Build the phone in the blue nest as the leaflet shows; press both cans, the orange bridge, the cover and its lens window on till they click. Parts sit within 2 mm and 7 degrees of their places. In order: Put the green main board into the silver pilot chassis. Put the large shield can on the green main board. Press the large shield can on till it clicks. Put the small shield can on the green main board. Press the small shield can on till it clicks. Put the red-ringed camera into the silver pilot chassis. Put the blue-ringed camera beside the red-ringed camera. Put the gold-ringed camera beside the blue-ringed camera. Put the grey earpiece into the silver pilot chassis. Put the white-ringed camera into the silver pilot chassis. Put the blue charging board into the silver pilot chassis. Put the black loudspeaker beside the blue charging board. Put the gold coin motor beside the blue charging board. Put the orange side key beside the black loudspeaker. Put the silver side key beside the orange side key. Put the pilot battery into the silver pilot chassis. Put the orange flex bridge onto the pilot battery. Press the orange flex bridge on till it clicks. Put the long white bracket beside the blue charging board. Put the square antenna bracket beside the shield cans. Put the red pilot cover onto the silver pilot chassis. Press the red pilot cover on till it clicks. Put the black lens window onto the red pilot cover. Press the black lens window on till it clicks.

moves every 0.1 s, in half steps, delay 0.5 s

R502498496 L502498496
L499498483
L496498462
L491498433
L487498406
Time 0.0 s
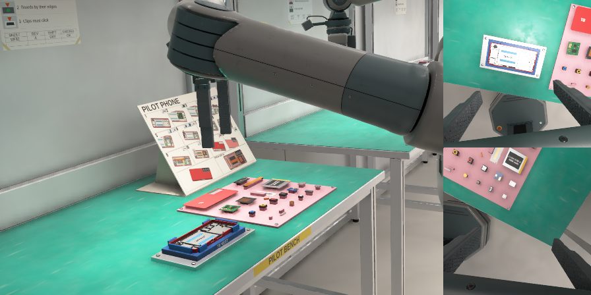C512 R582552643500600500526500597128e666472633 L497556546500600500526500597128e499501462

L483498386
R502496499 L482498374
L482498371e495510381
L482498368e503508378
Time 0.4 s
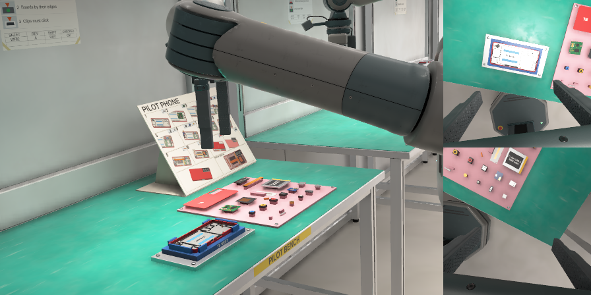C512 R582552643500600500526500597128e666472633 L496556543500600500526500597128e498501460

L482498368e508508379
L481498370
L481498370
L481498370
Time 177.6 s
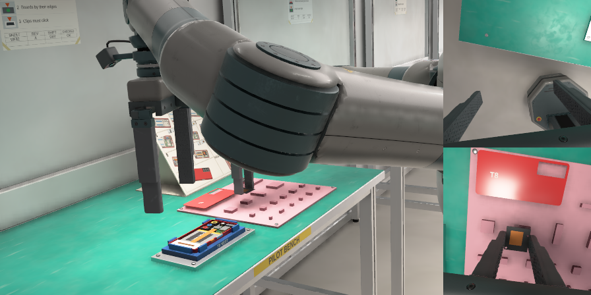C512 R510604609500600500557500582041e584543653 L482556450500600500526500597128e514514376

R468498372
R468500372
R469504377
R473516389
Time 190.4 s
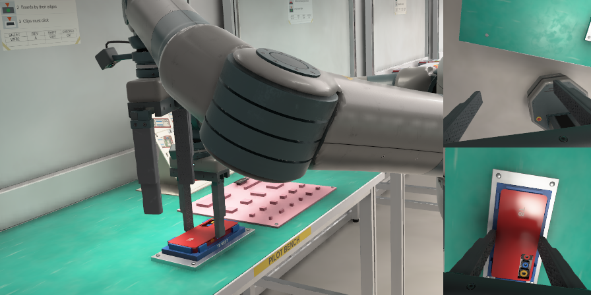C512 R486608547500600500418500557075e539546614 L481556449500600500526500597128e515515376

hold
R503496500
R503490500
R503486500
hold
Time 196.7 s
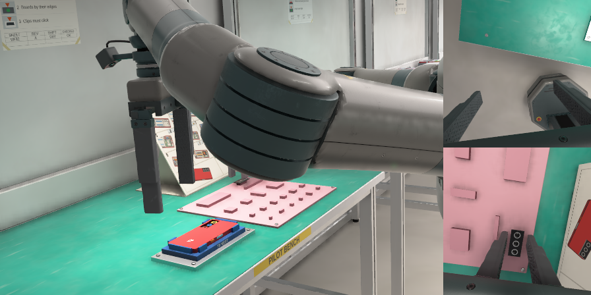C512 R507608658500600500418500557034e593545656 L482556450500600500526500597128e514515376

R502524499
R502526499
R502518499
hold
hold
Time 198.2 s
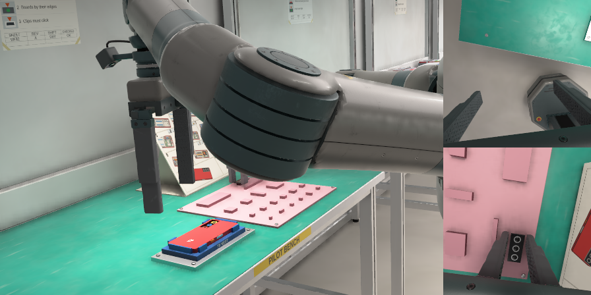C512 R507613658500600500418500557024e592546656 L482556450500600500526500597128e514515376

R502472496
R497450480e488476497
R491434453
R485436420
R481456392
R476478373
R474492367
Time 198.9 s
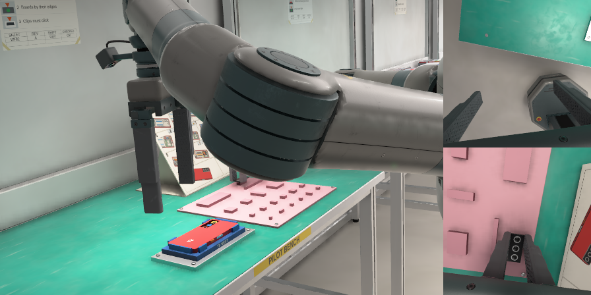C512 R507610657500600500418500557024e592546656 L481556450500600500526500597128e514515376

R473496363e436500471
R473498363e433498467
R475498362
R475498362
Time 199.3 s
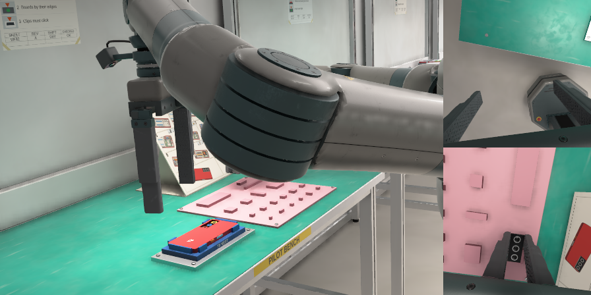C512 R504601644500600500418500557024e589542655 L482556450500600500526500597128e514516376

R475500362
R473498363
R473498363e417502441
R474498365e420500438
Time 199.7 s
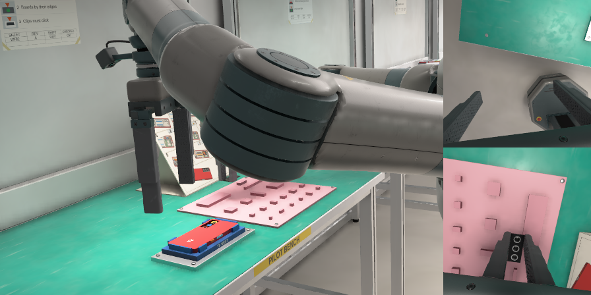C512 R499601621500600500418500557024e580542651 L481556450500600500526500597128e514516376

R474498365e417494431
R474498365
R476500366
R476506371
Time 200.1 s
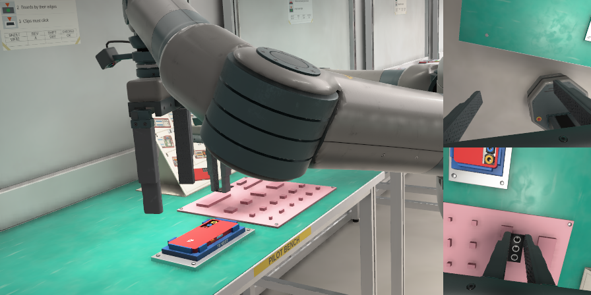C512 R494601598500600500418500557024e568542644 L481556450500600500526500597128e514515376

R481516392
R486528424
R493530459
R499520483
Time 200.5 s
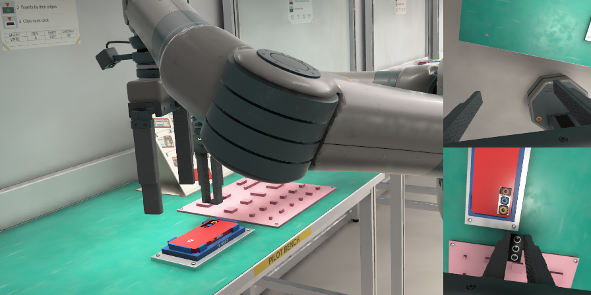C512 R489601575500600500418500557024e554542633 L481556449500600500526500597128e514516376

hold
hold
hold
R501498502
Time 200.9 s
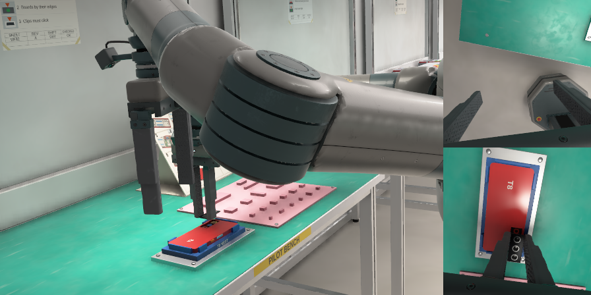C512 R486604558500600500418500557024e544543621 L481556449500600500526500597128e514516376

hold
R501502502
R504504502
R504508502
R502508503
R501506502
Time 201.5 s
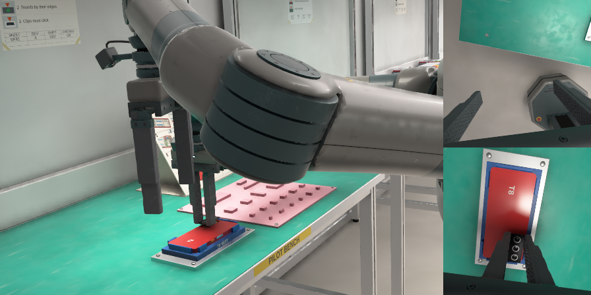C512 R486606557500600500418500557024e543545620 L481556449500600500526500597128e515516376

hold
hold
hold
hold
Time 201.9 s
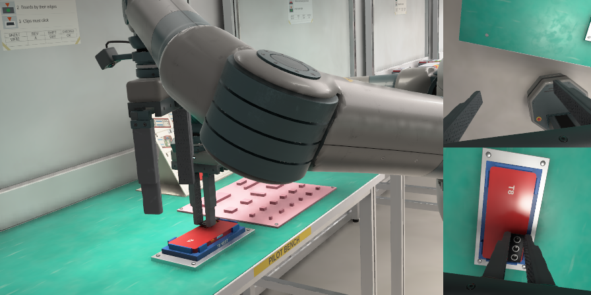C512 R486607557500600500418500557024e543546620 L481556449500600500526500597128e515516376

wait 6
R503498500500500500510
R503498500500500500504
R501494502
R501488502
R501486502
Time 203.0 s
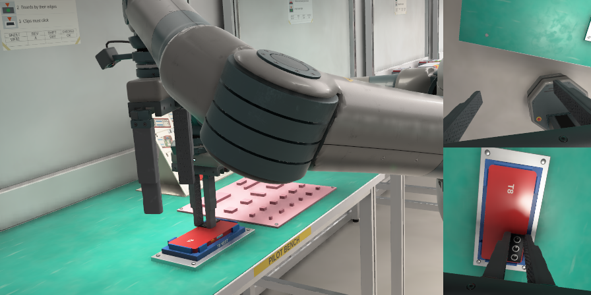C512 R486608557500600500418500557024e543546620 L481556449500600500526500597128e514516376

R503488500
R503492500
hold
hold
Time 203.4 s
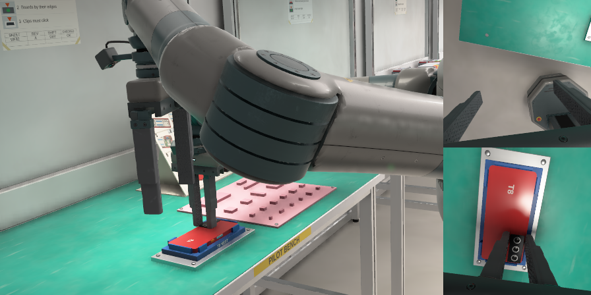C512 R486608557500600500418500557028e543546620 L481556449500600500526500597128e515516376

R501498502498500501472
hold
hold
hold
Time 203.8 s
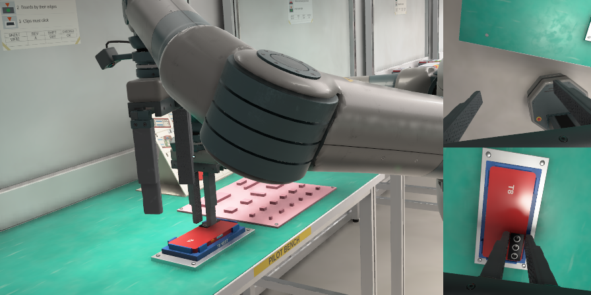C512 R486606557500600500418500557028e543545620 L481556449500600500526500597128e515516376

R509498508
R517500522
R521502527
R516506520
R507510509
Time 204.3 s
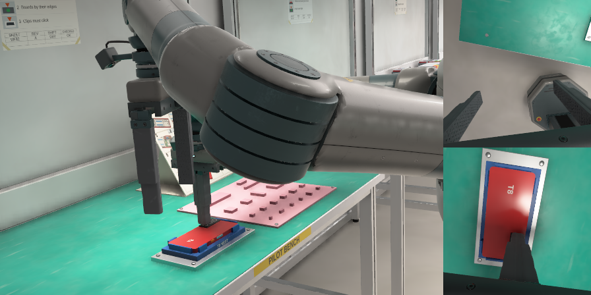C512 R485606557500600500418500557000e543545620 L481556449500600500526500597128e515516376

R504512502
R503516500
R503522500
R503530500
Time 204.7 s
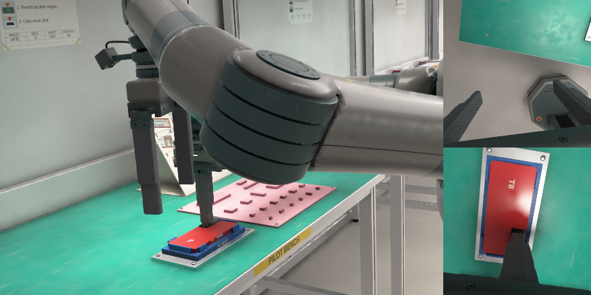C512 R487606560500600500418500557000e545545622 L481556449500600500526500597128e515516376

R503538500
R503540500e500518497
Re500518497
R503540500
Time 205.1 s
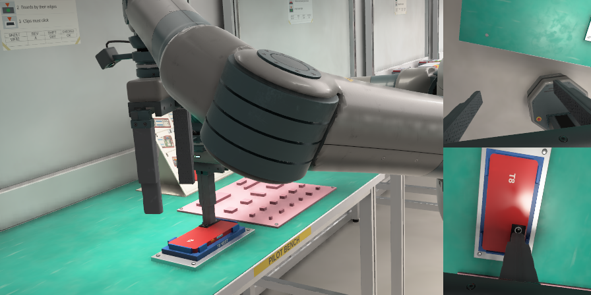C512 R488607561500600500418500557000e546546623 L482556449500600500526500597128e515516376

hold
hold
hold
R503520500
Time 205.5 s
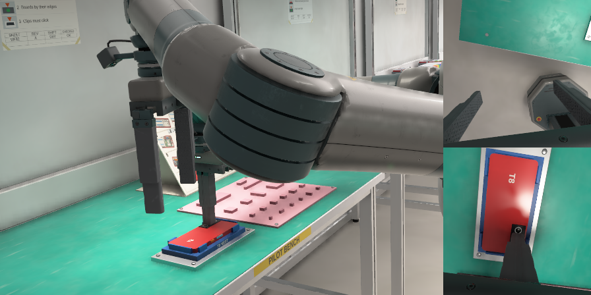C512 R488608561499600500418499557000e546547623 L482556449500600500526500597128e514516376

R503502500
R503486500
R503466500
R503434500
R508404504
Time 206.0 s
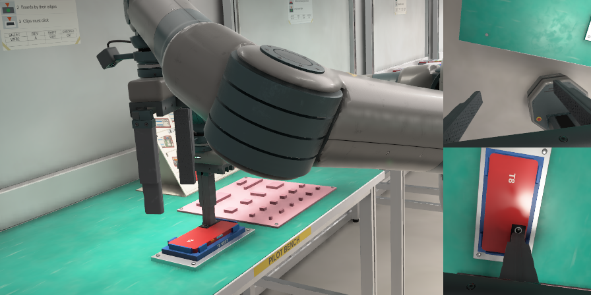C512 R488608561499600500418499557000e546546623 L482556449500600500526500597128e514515376

R516392518e506440508
R527392537500500500540e519440521
R543414563502500499540e543448545
R556436583500502500540e563466563
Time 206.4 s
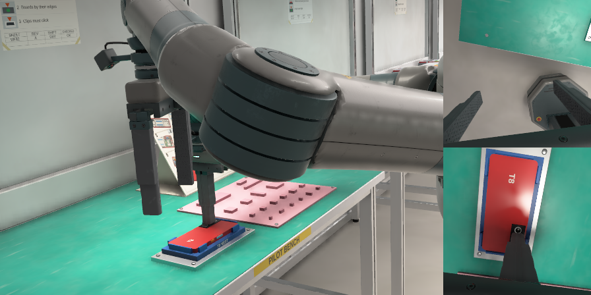C512 R488606561501600500418501557000e545546623 L481556450501600500526500597128e514515376

R565456599500500500540e574484571
R569466603500500500540e584482574
R568474602500500500540e587472568
R565478594502500499540e584476561
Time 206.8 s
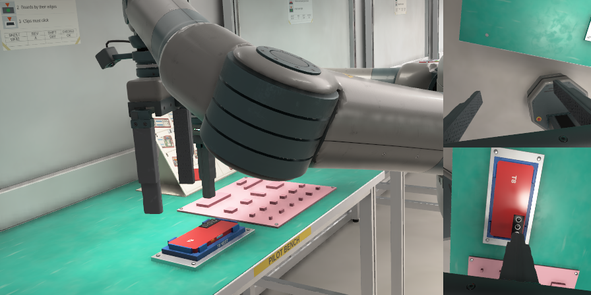C512 R490590563500600500418500557003e547536625 L481556449500600500526500597128e515515376

R555482576500500497516e571484548
R539486556
R523492533
hold
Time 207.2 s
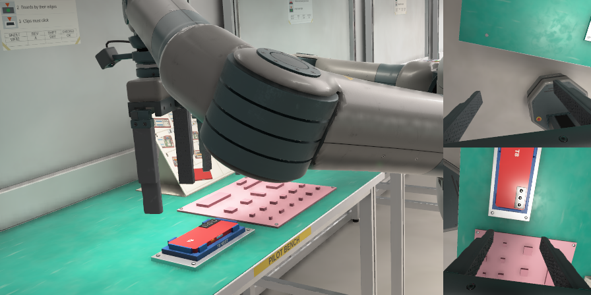C512 R499581578499600500418500557083e559531637 L482556449500600500526500597128e515515376

hold
R503498500
hold
hold
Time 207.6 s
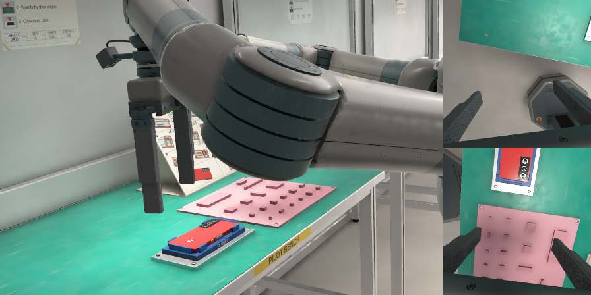C512 R509578592500600500418500557128e572528646 L482556450500600500526500597128e515515376

hold
hold
R503500500
hold
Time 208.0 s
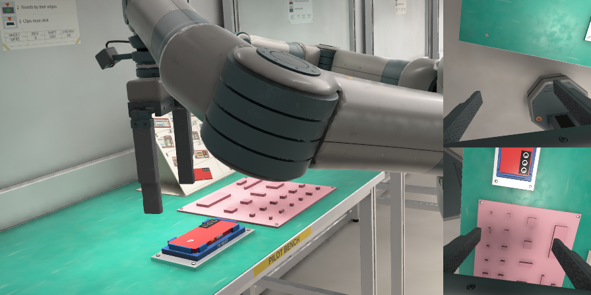C512 R510577594500600500418500557128e574528647 L481556450500600500526500597128e514515376

hold
hold
hold
hold
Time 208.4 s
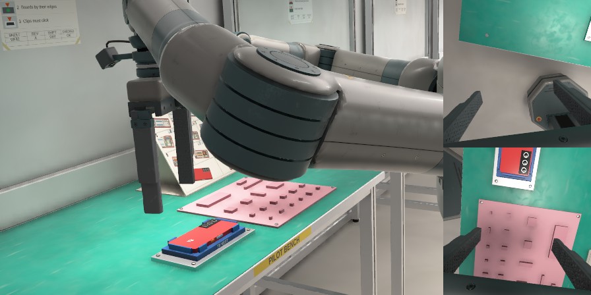C512 R510577594501600500418500557128e574528647 L481556450500600500526500597128e514515376

hold
hold
hold
hold
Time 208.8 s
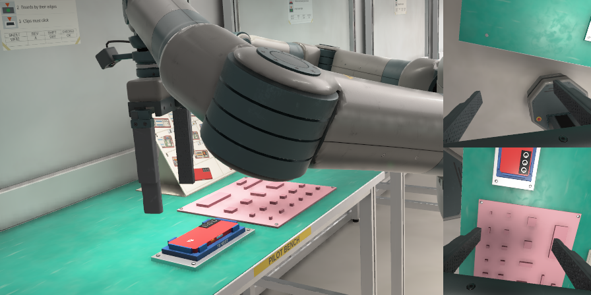C512 R510577594501600500418500557128e574528647 L481556450500600500526500597128e514515376

done
